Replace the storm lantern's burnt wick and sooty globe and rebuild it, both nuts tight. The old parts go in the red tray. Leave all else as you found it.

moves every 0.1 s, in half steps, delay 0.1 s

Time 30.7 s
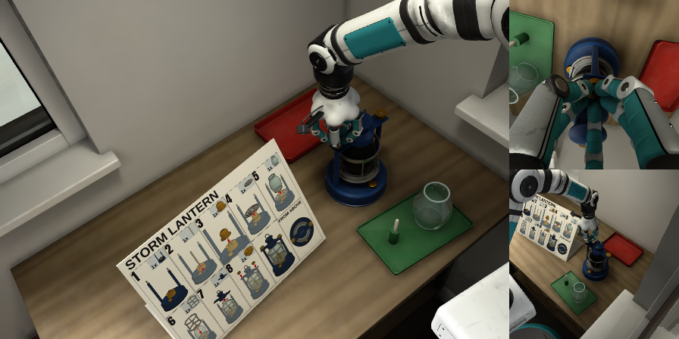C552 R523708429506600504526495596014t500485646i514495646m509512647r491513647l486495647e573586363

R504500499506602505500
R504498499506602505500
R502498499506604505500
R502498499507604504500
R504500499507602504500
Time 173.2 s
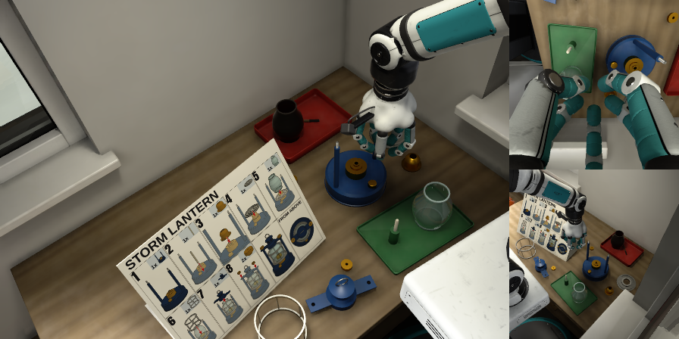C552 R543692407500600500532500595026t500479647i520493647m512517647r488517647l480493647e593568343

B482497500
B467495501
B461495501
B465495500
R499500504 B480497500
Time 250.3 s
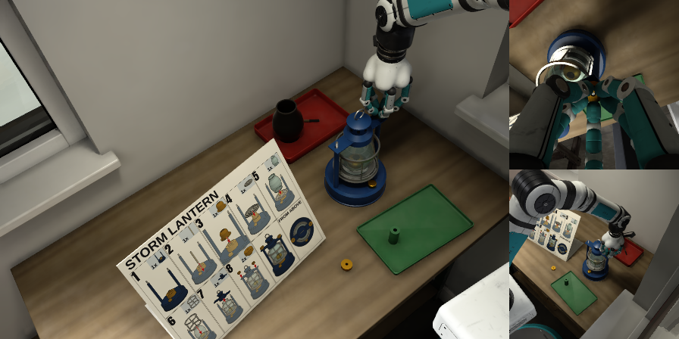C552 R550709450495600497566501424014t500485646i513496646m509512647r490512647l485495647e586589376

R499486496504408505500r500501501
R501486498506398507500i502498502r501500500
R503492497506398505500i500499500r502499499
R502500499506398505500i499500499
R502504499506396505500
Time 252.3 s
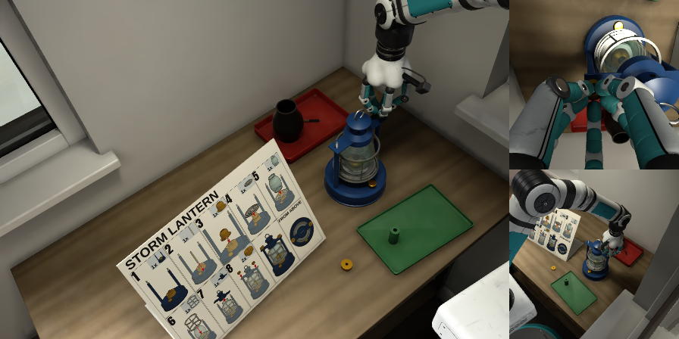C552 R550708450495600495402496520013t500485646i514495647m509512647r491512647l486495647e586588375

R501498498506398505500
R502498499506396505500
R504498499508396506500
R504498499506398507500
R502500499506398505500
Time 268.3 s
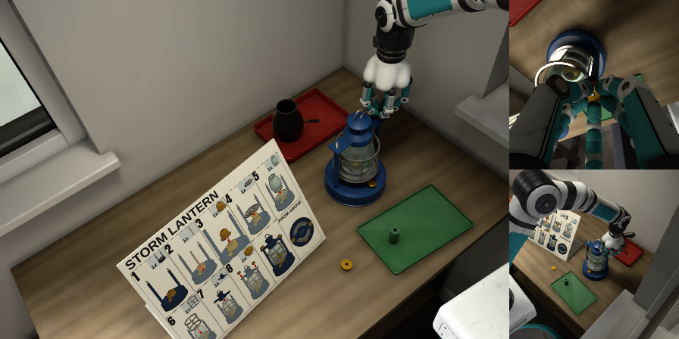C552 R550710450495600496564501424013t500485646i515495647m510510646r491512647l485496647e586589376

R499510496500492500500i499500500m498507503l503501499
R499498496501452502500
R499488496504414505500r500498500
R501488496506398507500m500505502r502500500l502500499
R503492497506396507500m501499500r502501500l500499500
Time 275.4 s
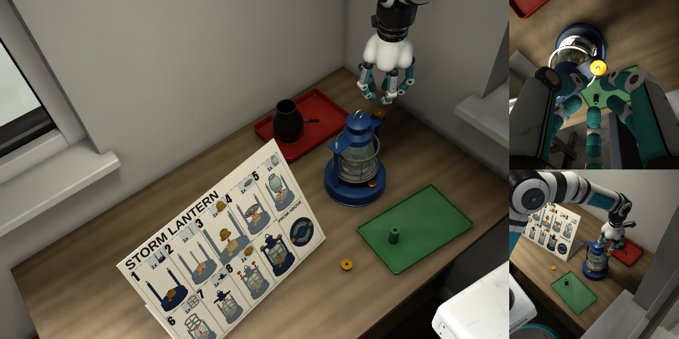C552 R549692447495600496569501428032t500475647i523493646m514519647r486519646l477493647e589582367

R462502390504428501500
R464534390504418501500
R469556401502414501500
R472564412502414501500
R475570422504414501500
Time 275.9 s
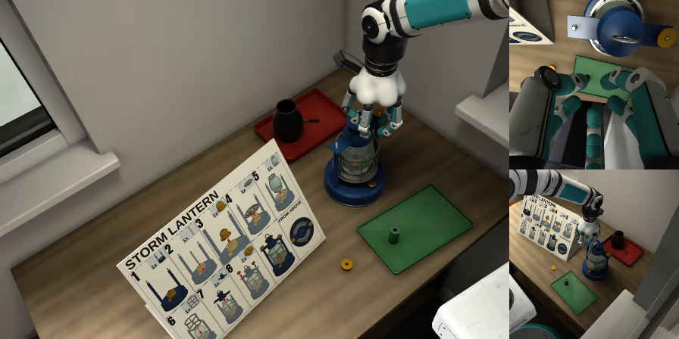C552 R539694420496600497599503489034t500475647i524493646m515520647r485520646l477492647e589575352

R477572428504414501500
R480576433502412501500
R481580437502412501500
R482584439502414501500
R482588439502414501500
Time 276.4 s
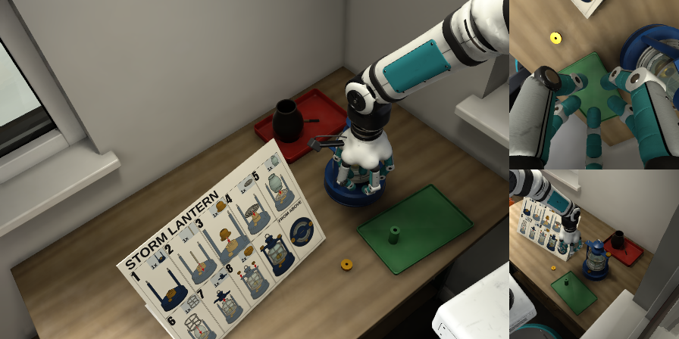C552 R532715401498600498575502566034t500475647i524493646m515520647r485520646l477492647e581577352

R482596439502414499500
R483602440502416499500
R483606442502422501500
R484604446501432502500
R490584457500452500500
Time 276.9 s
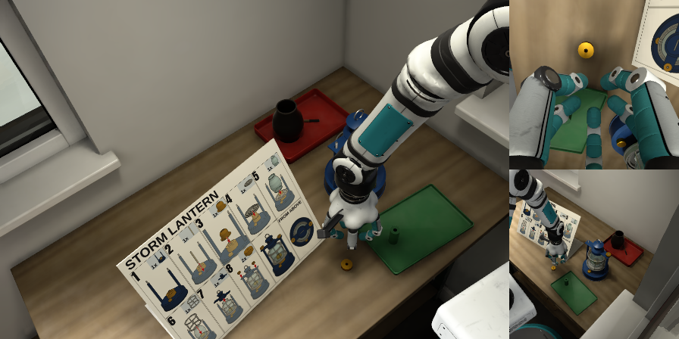C552 R526743385500600500506500600034t500475647i524493646m515520647r485520646l477492647e563589358

R494558473500470500500
R498528486501486502500
hold
hold
hold
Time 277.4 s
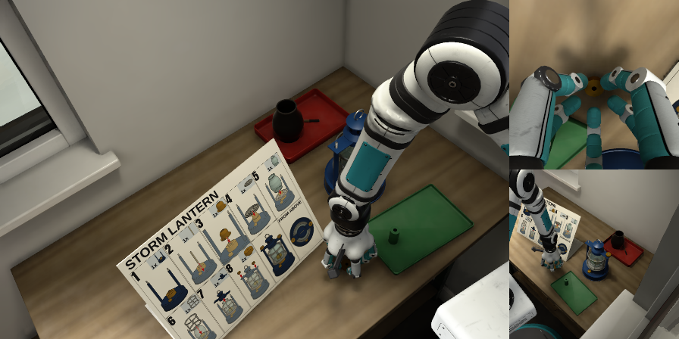C552 R524757378500600500479500598034t500475647i524493646m515520647r485520646l477492647e553598360

R502514499
R502528499
R502530499
R502522499
R504510499
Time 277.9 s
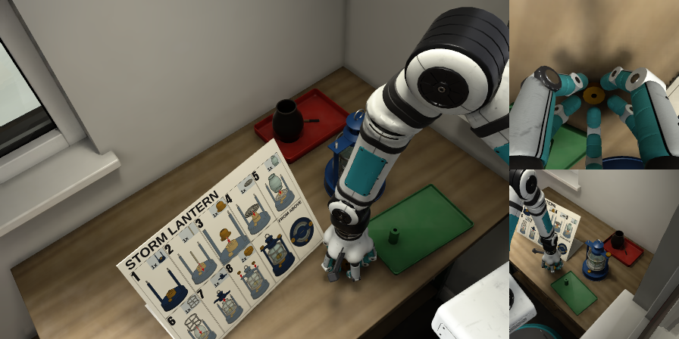C552 R524762378500600500480500598034t500475647i524493646m515520647r485520646l477492647e550602361

R502502499
hold
Rt500502500i499500500m499498500r501499500l502501500
Rt500505500i496501500m497496500r503496500l505502500
Rt500505500i492502500
Rt500505500i496501500m497495500r503496500l505502500
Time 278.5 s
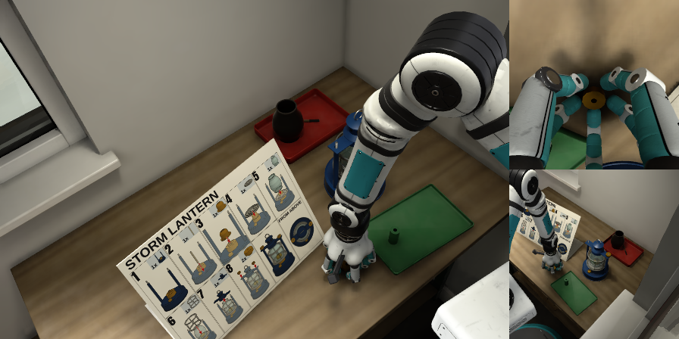C552 R524763378500600500480500598030t500477647i523493646m514519647r486519647l478493647e550603362

Rt500505500i495501500m497495500r503496500l505502500
Rt500501500i498501500m499499500r502498500l501500500
R504500499t500504498i495502498m496495497r503496497l506502497
Rt500507495i491503495m494491494r506492494l510503494
Rt500510495i488504493m492489492r507490493l513504493
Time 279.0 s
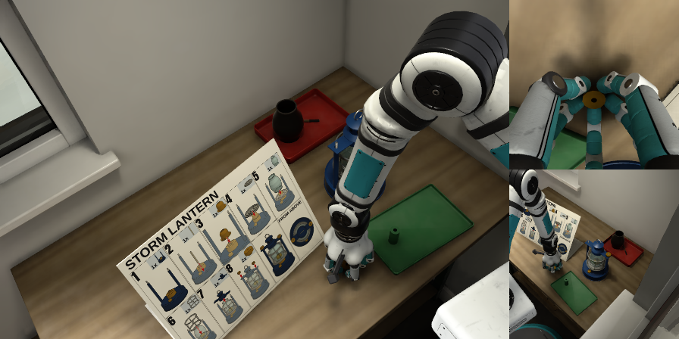C552 R524763378500600500480500598023t500480647i518494647m512516648r488516647l482494647e550603362

Rt500509495l512504493
Ri490504494
Rm493490494
hold
R502494499
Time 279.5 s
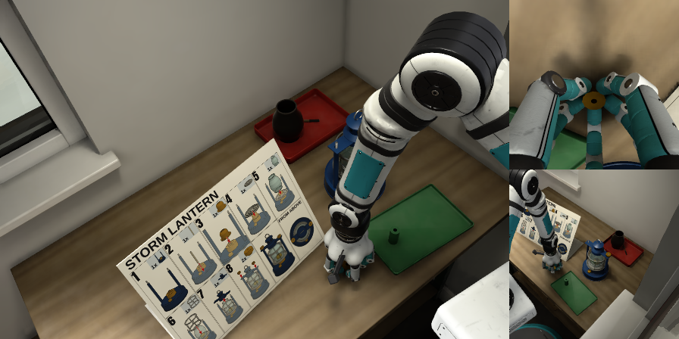C552 R524763378500600500480500598021t500481646i517494646m511515646r489515646l483495646e550603362

R502474499
R502450501500494500500
R501422512500466500500
R501404525500438500500
R501406533500424500500r505490495
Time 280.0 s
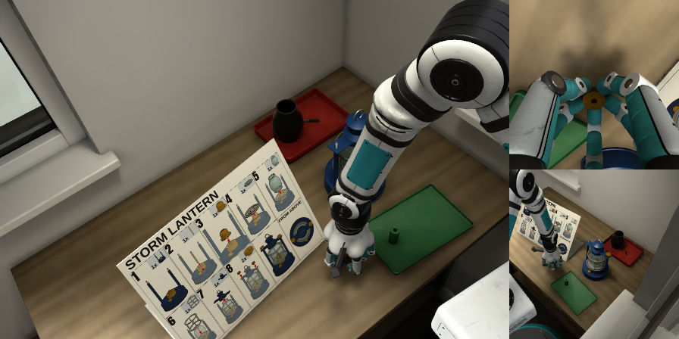C552 R524753379500600500469500595021t500481646i517494646m511515646r489515646l483495646e555595359

R502416537499418498500
R501426539499416498500
R501432539500414500500
R499436540500414500500
R500440542500416500500
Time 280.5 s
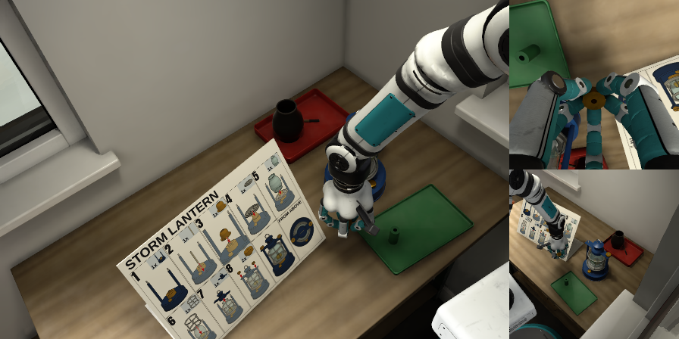C552 R524731389500600500412500547021t500481646i517495646m511515646r489515646l483495646e569584354

R502444543500416500500
R501446546500416500500
R501446548500414500500
R501448552502414499500
R501452560502416499500
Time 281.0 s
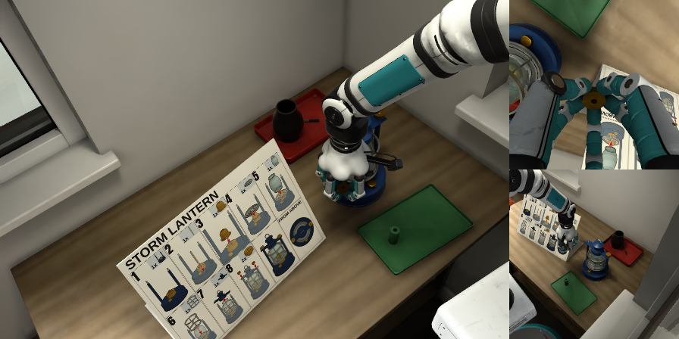C552 R524716402500600499405500469021t500481646i517495646m511515646r489515646l483495646e576580354

R501454566500416500500
R499460575500416500500i491503495r505489494
R499468582500422500500
R501482575500440500500
R502494558501458502500
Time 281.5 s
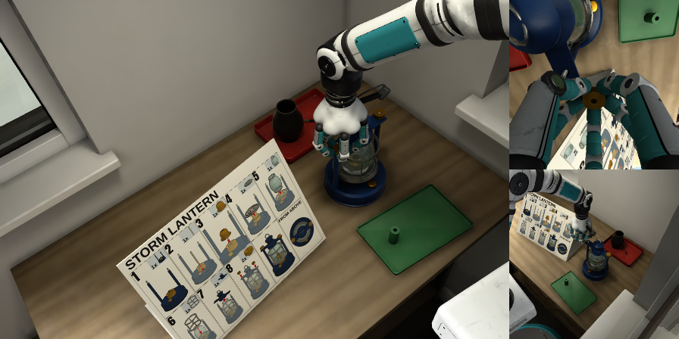C552 R523705421500600499454500411021t500481646i517495646m510515646r489515646l483494646e577582359

R503498530502478501500
R503498510
R502496499m494489494r506490494l511505494
hold
R502500499
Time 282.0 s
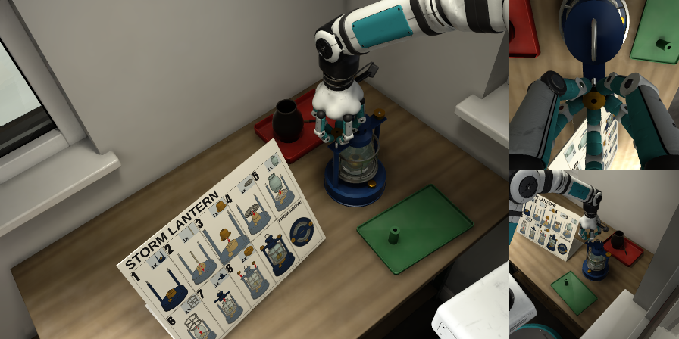C552 R523704429500600500472500404021t500481646i517495646m510515646r489515646l483494646e576584363

R502512499
R502524499
R504526499
R504522499
R504518499
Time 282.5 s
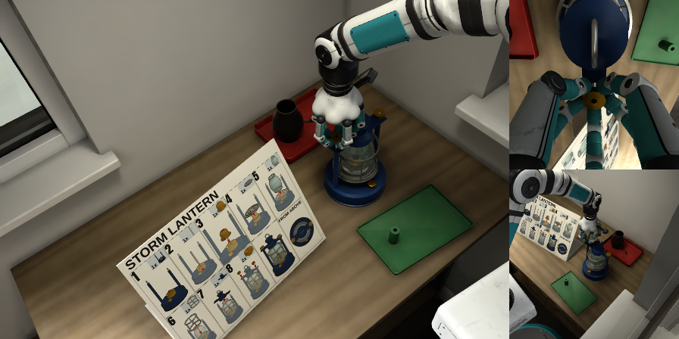C552 R523709429500600500472500404021t500481646i517494646m511515646r489515646l483495646e575586365

R504516499
R502508499
hold
hold
R504498499t500506497i493502496m495492495r504492495l509503495
Rt500502499i498501499m498497499r501497499l503501499
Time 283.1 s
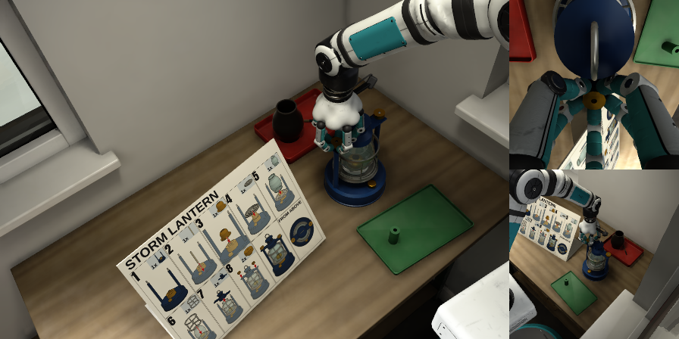C552 R523712429500600500472500404022t500481646i517494646m511515646r489515646l482495646e574587366

Rt500499500i501500500m500501500r500501500l499500500
hold
Rt500499500i501500500m501501500r500501500
Ri501500500r499500500l499500500
Rt500499500i501500500m501501500r499501500
hold
R502496499
R501478498
R501462498t500502500i499500501m499498500r501499500l502500500
R501470498501500498500t500505500i496501501m497495500r503496500l506501500
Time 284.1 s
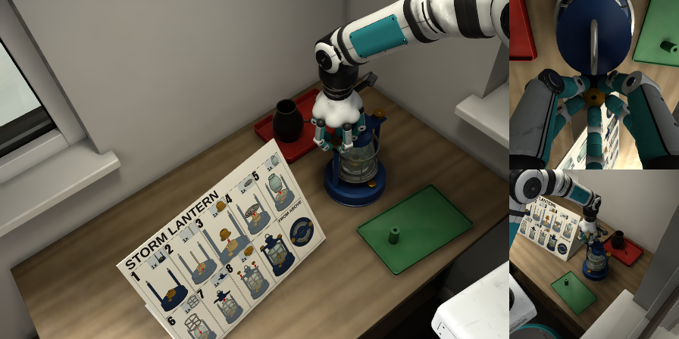C552 R523709429500600500472500404027t500478647i519494646m512518647r487518647l480494647e574587365

R500488500505496494500t500505500
R500498500504474493500t500505500i496501500m497496500r503496500
R502500499504450491500t500503499i495502498m497496498r502497498l504501498
R502500499502440493500t500506497i491503495m495493495r505493496l509503495
R501500498499438496500t500501500i499500500m499500500r501499500l500501500
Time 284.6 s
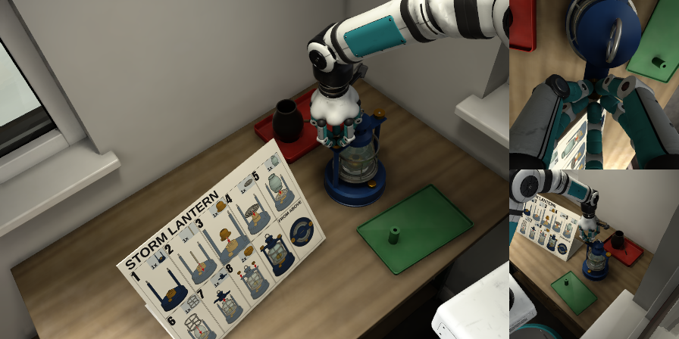C552 R522707429506600504497504400014t500485646i514495646m509512646r491513646l487495646e574586364

R504500499495438497500t500499501m501502501l498500501
R504502499496444499500
R504506499498466501500m501501501l498499501
R504512499500494500500i501500500
R502512499502540501500
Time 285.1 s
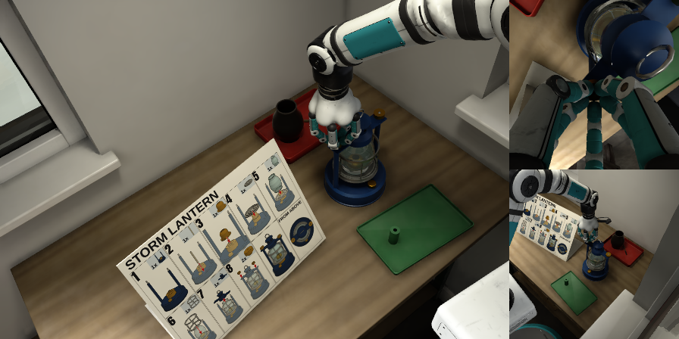C552 R522709429505600504540501408014t500485647i514495647m509512647r491512646l486496646e573586364

R502514499505582503500
R504516499506600505500
R504514499506604505500i501500501r498499501
R504514499506604505500l499499501
R504514499506604505500r498499501
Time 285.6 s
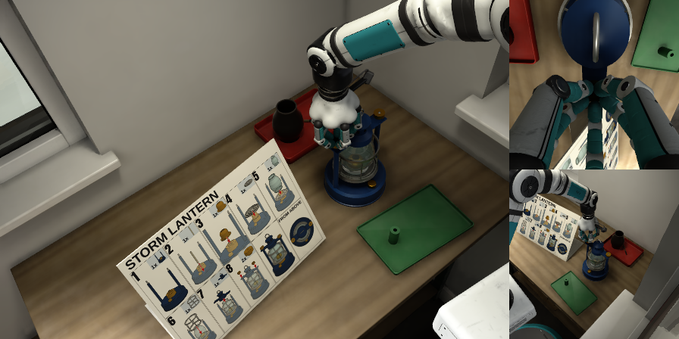C552 R522709429505600505464506407013t500485647i513495645m509512646r492512646l486496646e573586364

R504514501506604505500i502501502l499499501
R504514501504604505500i503501502r498500501
R504516501504604505500i503501503r498500501
R504516501506604505500i504501503m501501500r498500501l500500499
R504516499505604503500
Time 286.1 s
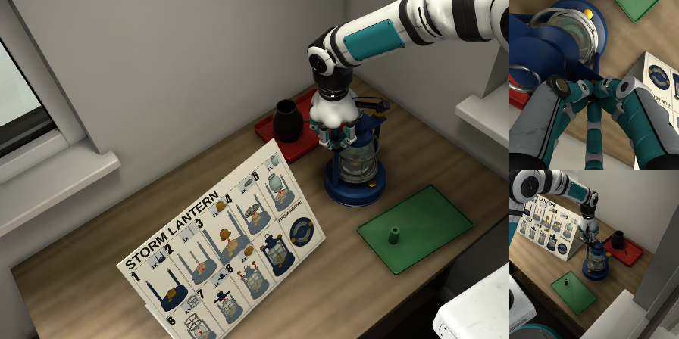C552 R522709429505600504403506476013t500485647i512496645m508512646r491512647l485495647e573587364

R504516499505604503500i506500504m502501501
R504514501506604505500
R504514501506604505500i508499505m501500500
R504514501505606503500i509499505m500499500
R504514501505606503500i510499505
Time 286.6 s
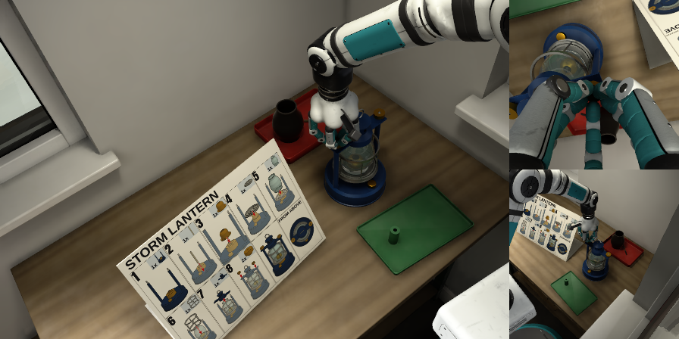C552 R522709429505600504425501566015t500485647i510496645m509513647r490512647l485495646e573586364

R506514500505604503500i511499506r501500500
R506514498505604503500l501501500
R506514498505604503500i512498506r501500500
R506514498506604505500i513498506
R506514498506604505500i515497507m499500499l501500500
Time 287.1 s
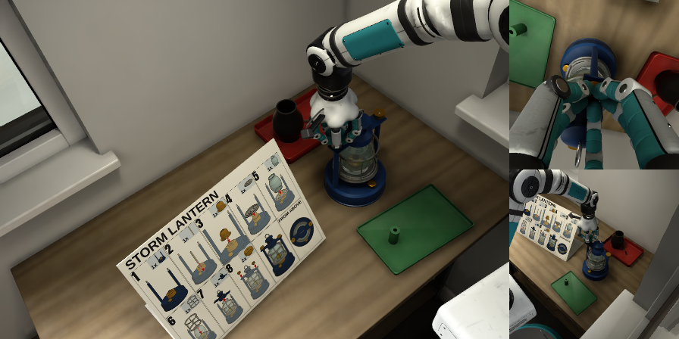C552 R522709429505600504502496600014t500485646i510497644m509512647r491513647l485495647e573587364

R506514498505604503500
R504514499505604503500i516497507r500499499
R504514499505604503500i517497507
R504514499505604503500i517496508
R504514499505604503500i518496508
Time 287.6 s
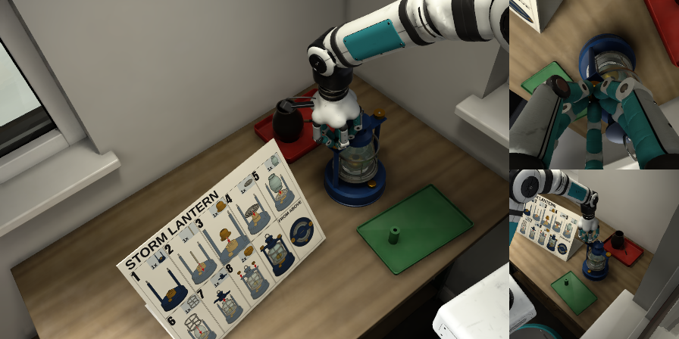C552 R522709429505600504588494547014t500485646i511497645m509512646r491513647l486496646e573587364

R504514499505604503500
R504514499506604505500t500499500i519495508
R504514499506604505500l499498501
R504514499505594503500i519494508m500499500
R504514501502556499500i520494508r500499500
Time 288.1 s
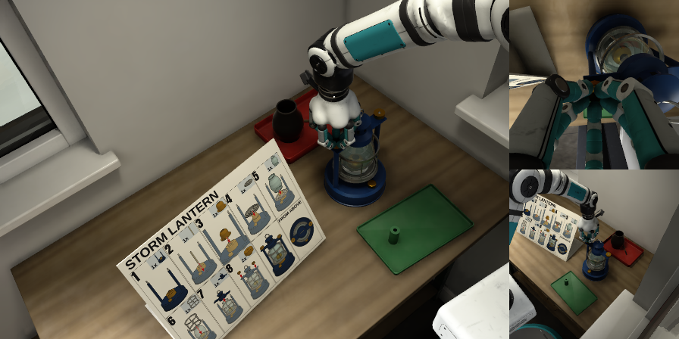C552 R522709429505600505589498455015t500485646i512497646m509513646r491512646l487496646e573586364

R504514501500520500500
Rt500501500i520493508
hold
R504512501498492499500i520493508
R504500501495454497500i521493508m499498500l500501500
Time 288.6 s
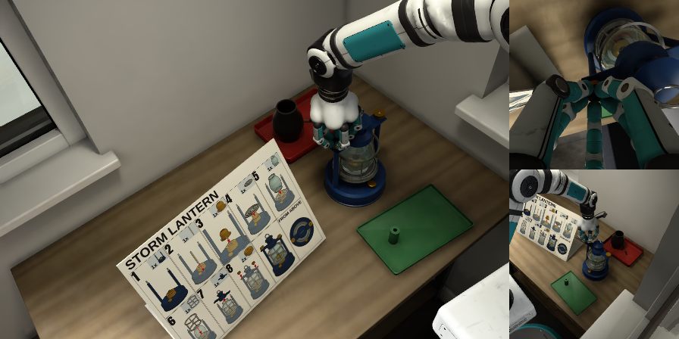C552 R522709429505600505582499442014t500485646i513497646m509513647r492512646l486495647e573586364

R504488501494416495500i521492508m499499500
R504488501494400495500i508496503
R504492499493398496500i489503496
R503498497493398496500i484505494r500501500
R504500499494396495500i487504495
